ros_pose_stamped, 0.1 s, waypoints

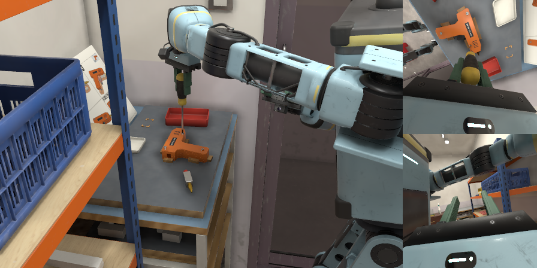R 259 10 1135, 6 87 48, 100 -9 3, 52. L 557 -39 1073, 1 1 -100, 92 -39 0, 29. Base. Camera 16 989 1571, 37 -79 -49, -91 -42 0
right_pose: {position: {x: 0.2588, y: 0.0098, z: 1.1345}, orientation: {x: -0.366, y: -0.352, z: -0.641, w: 0.576}}
right_gripper: {position: 0.0519}
left_pose: {position: {x: 0.5571, y: -0.0389, z: 1.0732}, orientation: {x: -0.833, y: -0.553, z: -0.006, w: 0.004}}
left_gripper: {position: 0.0293}
base: {forward: 0.0000, left: 0.0000, turn_left: 0.000}

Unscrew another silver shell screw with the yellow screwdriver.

right_pose: {position: {x: 0.2589, y: 0.0100, z: 1.1344}, orientation: {x: -0.367, y: -0.355, z: -0.638, w: 0.577}}
left_pose: {position: {x: 0.5586, y: -0.0408, z: 1.0712}, orientation: {x: -0.668, y: -0.744, z: -0.006, w: 0.009}}
left_gripper: {position: 0.0001}
base: {forward: 0.0001, left: -0.0004, turn_left: 0.000}
